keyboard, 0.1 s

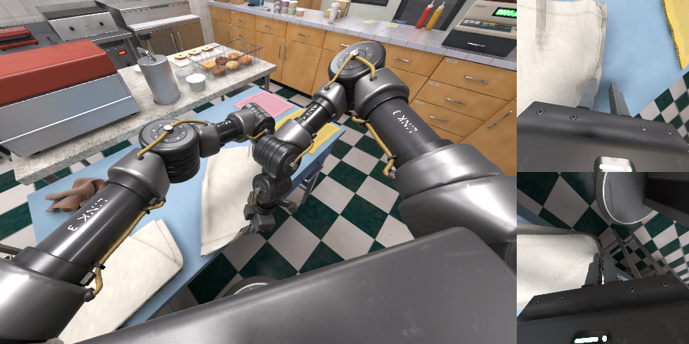R -18 546 203, -24 96 -15, 26 -8 -96, 5. L 53 554 496, 19 92 33, 98 -18 -5, 24. Base. Head -14 52. Camera 1423, 0 78 62, 100 0 0

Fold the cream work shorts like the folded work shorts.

R> x5 L> r9 w1 z3
